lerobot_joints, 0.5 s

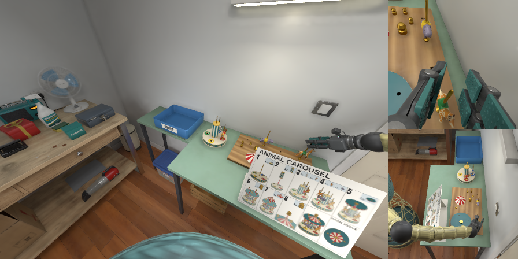R joints 131 53 12 85 12 -33 85, 861 -507 167, 53 54 -66, 72 -70 0, 30. Torso joints 670. Camera 134 23 710, 76 21 -62, 27 -96 0
{"j1.pos": 131.3, "j2.pos": 52.6, "j3.pos": 12.3, "j4.pos": 84.9, "j5.pos": 12.0, "j6.pos": -32.7, "j7.pos": 85.4, "grip.pos": 27, "t1.pos": 669.7}

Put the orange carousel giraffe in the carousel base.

{"j1.pos": 130.4, "j2.pos": 52.3, "j3.pos": 13.1, "j4.pos": 84.7, "j5.pos": 12.4, "j6.pos": -32.3, "j7.pos": 85.2, "grip.pos": 0, "t1.pos": 669.7}
